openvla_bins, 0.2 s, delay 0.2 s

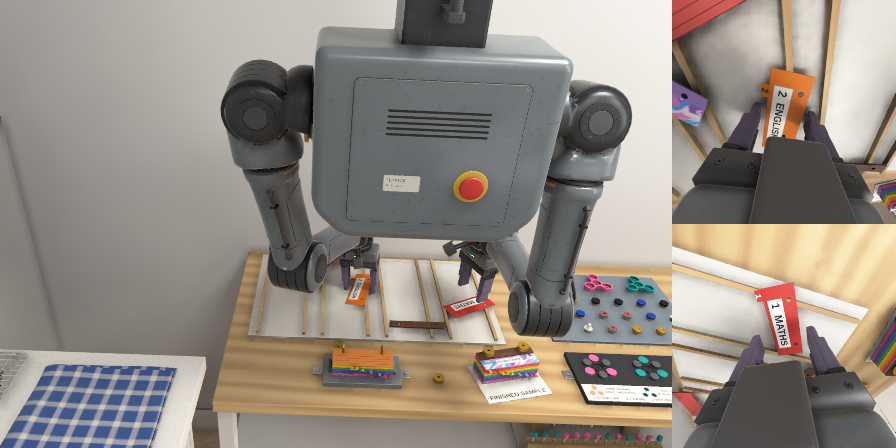R 341 161 1459, -6 85 52, 45 49 -75, 62. L 64 160 1528, 4 86 51, 96 10 -24, 62. Base. Camera 1692, 5 -86 -51

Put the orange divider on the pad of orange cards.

128 128 128 128 128 128 169 128 128 128 128 128 128 125 128 128 128
